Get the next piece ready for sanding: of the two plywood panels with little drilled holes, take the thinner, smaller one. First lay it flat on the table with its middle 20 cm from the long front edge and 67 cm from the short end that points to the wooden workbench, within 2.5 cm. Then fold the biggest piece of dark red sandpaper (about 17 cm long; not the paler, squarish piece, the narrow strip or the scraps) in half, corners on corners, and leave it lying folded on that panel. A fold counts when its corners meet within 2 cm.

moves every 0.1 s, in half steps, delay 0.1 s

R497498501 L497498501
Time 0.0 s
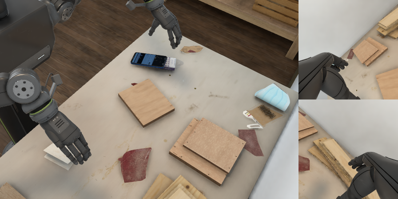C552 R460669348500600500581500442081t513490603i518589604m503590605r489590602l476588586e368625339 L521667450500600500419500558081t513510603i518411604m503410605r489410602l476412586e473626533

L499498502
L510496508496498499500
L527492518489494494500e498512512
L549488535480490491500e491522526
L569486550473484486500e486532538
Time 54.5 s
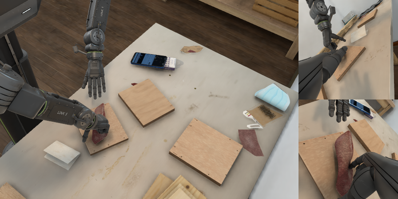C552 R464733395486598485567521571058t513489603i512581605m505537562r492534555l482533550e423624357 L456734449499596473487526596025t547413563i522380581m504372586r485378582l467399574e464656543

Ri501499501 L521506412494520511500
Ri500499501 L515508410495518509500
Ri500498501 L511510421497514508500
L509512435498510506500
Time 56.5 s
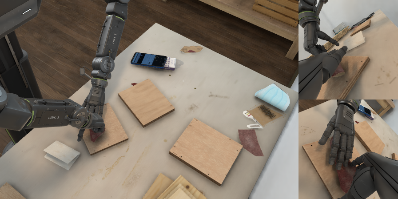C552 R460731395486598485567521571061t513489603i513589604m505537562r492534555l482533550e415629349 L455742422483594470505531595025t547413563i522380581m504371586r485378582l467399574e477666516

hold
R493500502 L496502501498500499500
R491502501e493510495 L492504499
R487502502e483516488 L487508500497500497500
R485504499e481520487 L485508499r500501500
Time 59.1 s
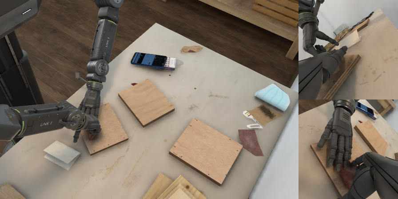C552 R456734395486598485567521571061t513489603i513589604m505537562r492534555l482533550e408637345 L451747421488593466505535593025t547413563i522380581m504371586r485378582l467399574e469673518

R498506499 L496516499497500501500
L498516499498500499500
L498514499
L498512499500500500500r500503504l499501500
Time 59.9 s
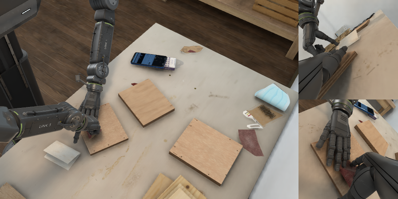C552 R456735395486598485567520571061t513489603i513589604m505537562r492534555l482533550e407639345 L451750421488592462505539592026t547413563i522380581m504369583r485377580l467397572e464676519

Lm499504504r501505506l499500498
Lm499504504r501505506l499500497
Lr501506506
Ll498498495
Ll499498497
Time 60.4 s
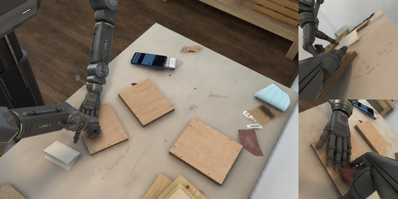C552 R456735395486598485567520571061t513489603i513589604m505537562r492534555l482533550e406639345 L451750421488592462505539592025t547413563i522380581m504371586r485377581l466397571e464677519

Lm499503503l500498499
hold
Lm498503503r501506507l501500502
Lm498503504r501507507l501502503
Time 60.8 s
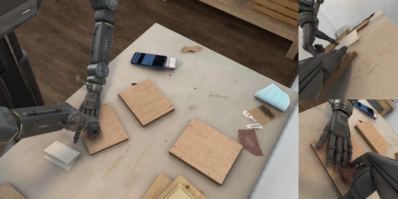C552 R456735395486598485567520571061t513489603i513589604m505537562r492534555l482533550e406639345 L451750421488592462505539592025t547413563i522380581m504372586r485377581l466395568e464677519

Ll501502503
Lm498502503r501507507l500502502
Lm498502502r501507507
Lm498501502
R497492501
R497470501 Lr502507508
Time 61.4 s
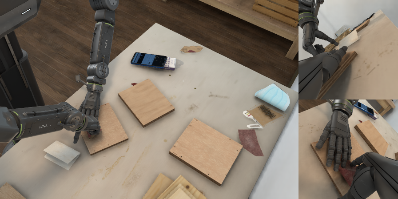C552 R456735395486598485567520571061t513489603i513589604m505537562r492534555l482533550e406639345 L451750421488592462505539592025t547413563i522380581m504372586r485378581l466397571e464677519

R496454499499506502500 Lm498502502
R492448497501514503500 Lm498501501
R488456493501524503500
R484468492504536501500 Lr501508508
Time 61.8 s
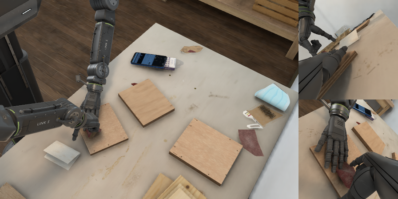C552 R456730395486598485569521570061t513489603i513589604m505537562r492534555l482533550e405636342 L451750421488592462505539592025t547413563i522380581m504371586r485378581l466397571e464677519

R481478489503544503500 Lm498502501
R477484487505548504500
R477484487505548504500
R477486487506548502500 Lm498501501
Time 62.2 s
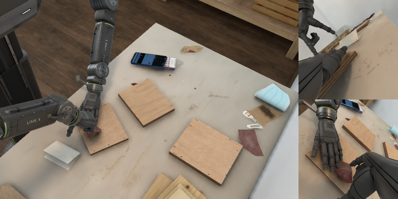C552 R453725393481598491583521552061t513489603i513589604m505537562r492534555l482533550e398637339 L451750421488592462505539592025t547413563i522380581m504372586r485378581l466397571e464677519

R478486490506546502500 Lr501509509
R480488491504540501500
R485492495502530501500
R491496497
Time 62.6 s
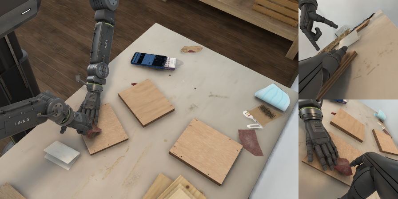C552 R449722391479598500594521529061t513489603i513589604m505537562r492534555l482533550e390641336 L451750421488592462505539592025t547413563i522380581m504372586r485378581l466397571e464677519

hold
hold
Lm498501502
hold
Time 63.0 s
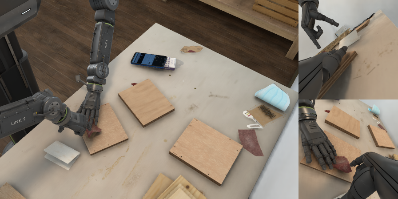C552 R448722391479598502595521522061t513489603i513589604m505537562r492534555l482533550e388642336 L451750421488592462505539592025t547413563i522380581m504372586r485378581l466397571e464677519

Lr502510509
Lm498501501
R500498500
R502498501 Lm498500500r502509510
hold
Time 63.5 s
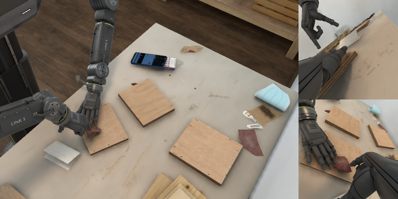C552 R448722391478598502595521522061t513489603i513589604m505537562r492534555l482533550e388642336 L451750421488592462505539592025t547413563i522380581m504372587r485378581l466397571e464677519

Lr502510510
R499500502
L497506501
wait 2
Ri501500500m500500503r500499501
Ri502500500m499501517r499498512l501498504
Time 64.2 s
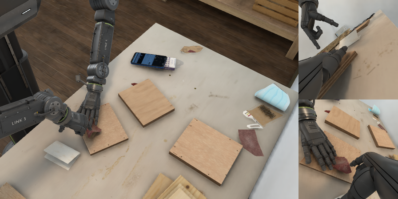C552 R448722391478598502595521522061t513489603i513589604m505537562r492534555l482533550e388642336 L451750421488592461505539592025t547413563i522380581m504371586r485378582l466397571e464677519

Ri504500500m498519535r499506532l501499522 Lm498500500
Rm498546538r497537545l497521539
Ri503503499m499545524r499552534l493551531 Lr502511510
Rm500530508r499544514l491552513 Lm498500499
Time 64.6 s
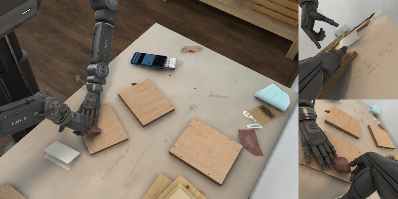C552 R448722391478598502595521522069t513489603i516586605m503555598r491541589l483533575e388642336 L451750421488592461505539592025t547413563i522380581m504371586r485378581l466397571e464677519

Rm500515500r499526500l497534497
Ri500503499m500508499r500511498l500512495
Rl502504497
Lr501511510
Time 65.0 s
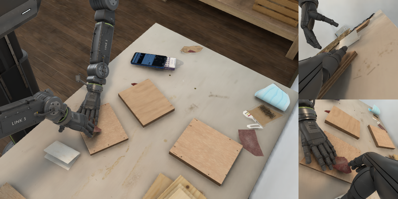C552 R448722391478598502595521522081t513489603i518587605m503588606r489588603l476585587e388642336 L451750421488592462505539592025t547413563i522380581m504372586r485378581l466397571e464677519

hold
Lr501511511
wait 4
Lr501512511
hold
hold
Lm498499500
hold
hold
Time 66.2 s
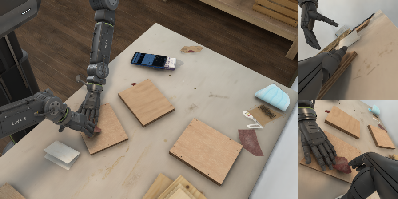C552 R448722391478598502595521522081t513489603i518588605m503590605r490590602l477586587e388642336 L451750421488591461506539592025t547413563i522380581m503371585r485378582l466397571e464677519

Lm498500499
Rl499502499 Lm498500500
hold
hold
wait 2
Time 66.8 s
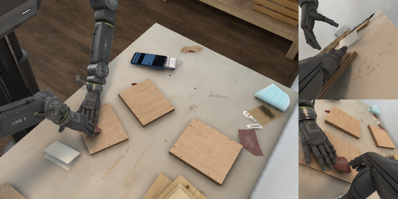C552 R448722391478598502595521522081t513489603i518588605m503590605r490590602l476587586e388642336 L451750421488591461506539592025t547413563i522380581m503370585r485378582l466397571e464677519

Lm499500499
Lm499500499
Lm499501499
Lm499500498
Lm498500498
Lm498500497
hold
Lm499499495
Lm499500497
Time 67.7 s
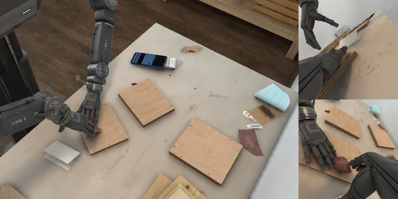C552 R448722391478598502595521522081t513489603i518588605m503590605r490590602l476588586e388642336 L451750421488591461506539592025t547413563i522380581m503371584r485378582l466397571e464677519

Lm499499498r501511511
Lm500500501
Lm501501504
hold
Lm500503505
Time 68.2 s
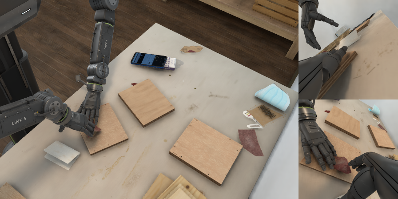C552 R448722391478598502595521522081t513489603i518588605m503590605r490590602l476588586e388642336 L451750421488591461505539592025t547413563i522380581m503370582r486378582l466397571e464677519

Lm500502504
Lm500501502
hold
Lm499501501
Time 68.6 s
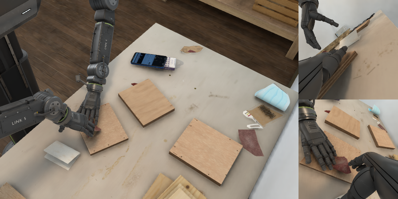C552 R448722391478598502595521522081t513489603i518588605m503590605r490590602l476588586e388642336 L451750421488591461505540592025t547413563i522380581m504371586r486378582l466397571e464677519

Lr500512510
Lm499500500
hold
Lm499500500
hold
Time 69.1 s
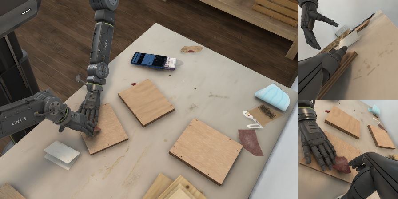C552 R448722391478598502595521522081t513489603i518588605m503590605r490590602l476588586e388642336 L451750421488591461506539592025t547413563i522380581m504371586r485378582l466397571e464677519

hold
Lm498500500r500511511
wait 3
R494508511502506501500e505506504 Lm499500500
R488518521502510501500
R486528527502510501500
R487532525
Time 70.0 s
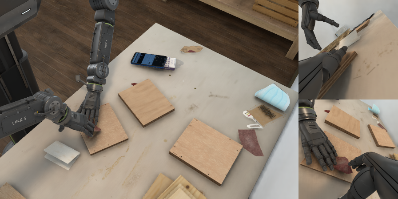C552 R448723392478598503596521520081t513489603i518588605m503590605r490590602l476588586e389643336 L451750421488591461506539592025t547413563i522380581m504371586r485378582l466397571e464677519

R492532516
R492530504 Lm498500499r500512511
R493528495
R495526492
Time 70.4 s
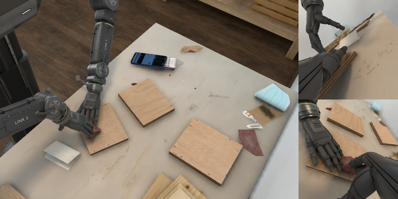C552 R446728396478598504596521517081t513489603i518588605m503590605r490590602l476588586e389648338 L451750421488591461506539592025t547413563i522380581m504371586r485378582l466397571e464677519

R492526493
R491524495
R492522497 Lr499511510
R492522497 Lm499500501
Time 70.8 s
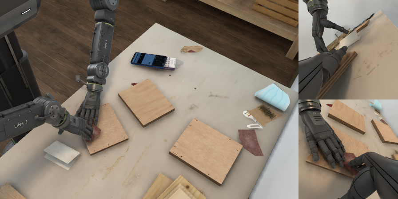C552 R445732394479598504596520518081t513489603i518588605m503591605r490590602l476588586e388650339 L451750421488591461506540592025t547413563i522380581m503371585r485378582l466397571e464677519

R492524497m500498501r499500500
R494524498 Lm500500501
R494520498499502504500i501500500m500497501
Rm500497502
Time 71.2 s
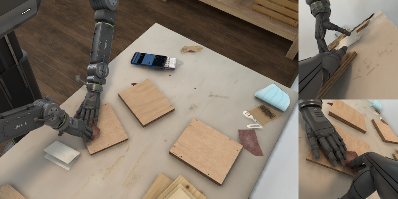C552 R445734394480598504597519518081t513489603i517589604m504591604r490591602l476588586e387651339 L451750421488591461506539592025t547413563i522380581m503371585r485378582l466397571e464677519

hold
Rr499499501 Ll501500501
Ri500502499
Lm501501501
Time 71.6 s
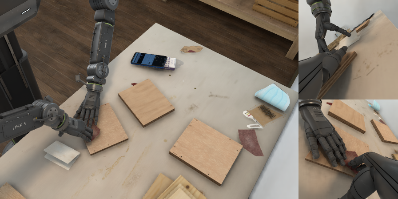C552 R445735394481598504597518517081t513489603i518588605m504590604r489591602l476588586e386652339 L451750421488591461506539592025t547413563i522380581m503370585r485378582l466396571e464677518

Rm499497503
Ri500503499m498497503 Lm501501500l500501500
Ri500504499r500499500
hold
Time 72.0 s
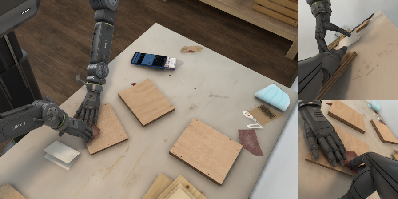C552 R445735394482598504597517517081t513489603i518588605m504590605r489590603l476588586e386652339 L451750421488591461506539592025t547413563i522380581m504372586r485378582l467397572e464677518

Ri500503499 Ll500501500
Lr500511510l499501500
Ri499500500r500499500 Ll499501499
Ri500498501 Ll499501499
Rm497497503 Ll499500498
Lr500510510l499500497
Ll499499496
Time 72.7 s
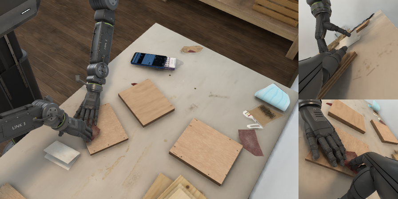C552 R445735394482598504597517517081t513489603i518590604m504590605r489590602l476588586e386652339 L451750421488592461506539592025t547413563i522380581m504372585r485379582l467398573e464677519

Rr500501500 Ll499497493
Ll500497496
Rm498497501 Ll500498499
Ll501502504
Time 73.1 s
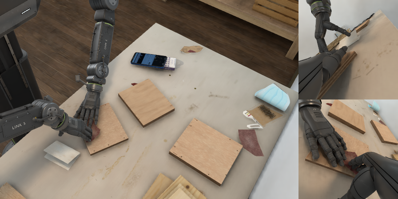C552 R445734394482598504597517517081t513489603i518590604m504590606r489590602l476588586e386652339 L451750421488592462506539592025t547413563i522380581m504372585r485378582l466395567e464677518

Lr499511510
Ri500499500
Rm497497502 Ll500501502
hold
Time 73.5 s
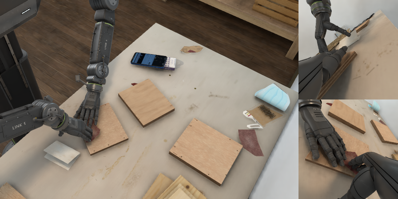C552 R445735394482598504597517517081t513489603i518590604m504589605r489591602l476588586e386652339 L451750421488592462506539592025t547413563i522380581m504372585r486378582l467397571e464677518

Rm497498502 Ll500500501
hold
hold
hold
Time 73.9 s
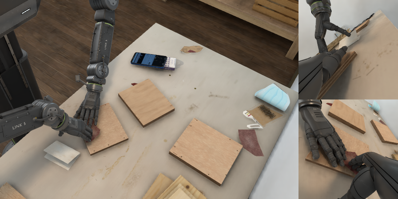C552 R445735394482598504597517517081t513489603i518590604m503589605r489591602l476588586e386652339 L451750421488592462506539592025t547413563i522380581m504372585r486378582l467396572e464677518

hold
Ri500499500
Rm498498502
Ri500498500 Ll500500499
Ri500497501
Ri500496501
Ri500495502 Lr498512511
Ri500494502 Ll500500501
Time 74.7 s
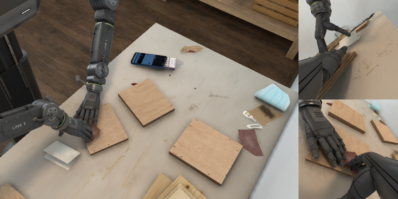C552 R445735394482598504597517517081t513489603i518587604m503589605r489591602l476588586e386652339 L451750421488592462506539592025t547413563i522380581m504372585r486378582l467397571e464677518

Ri500494502m498499502
Ri500494501
Ll500501500
Ri500495501 Ll500499499
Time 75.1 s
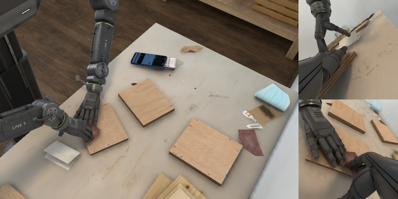C552 R445735394482598504597517517081t513489603i518584606m503589605r489591602l476588586e386652339 L451750421488592462506539592025t547413563i522380581m504372585r485378582l466396571e464677518

Ri499496501
hold
hold
Rm498500502
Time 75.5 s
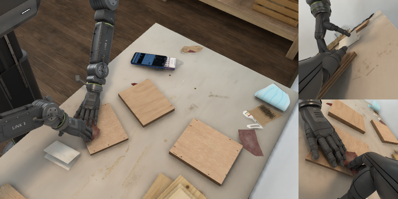C552 R445734394482598504597517517081t513489603i517580606m503589606r489591602l476588586e386652339 L451750421488592462506539592025t547413563i522380581m504372585r485378582l466395570e464677518

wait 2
Ri500498500
Rm498500501
hold
Ri501499500
hold
Rm498500501
hold
Ri500498501
Rm498501502
hold
R494512498
R494500498
R494488500i501499500
R493480502499506508500i500502500e508484496
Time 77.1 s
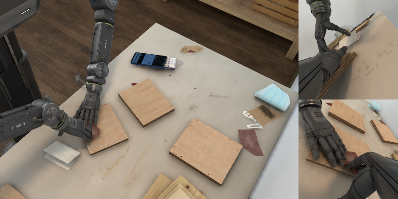C552 R445734394481598504597518517081t513489603i517579607m503591606r489591602l476588586e386652339 L451750421488592462506539592025t547413563i522380581m504372585r485378582l466395570e464677518

R492478505500512506500i500509498m499498500e503490497
R490488509499516502500i500509497m501498499e499502502
R490504511499516502500i500507498
R493516508500512500500
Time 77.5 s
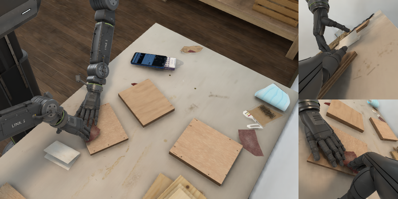C552 R444731395479598505597521512081t513489603i518584606m502590606r489591602l476588586e386650338 L451750421488591461506539592025t547413563i522380581m504372585r486378582l466395570e464677519

R496524505
R497526503
R497526501 L499504502r497512511
R497526501m501501500r501500500 L499494504
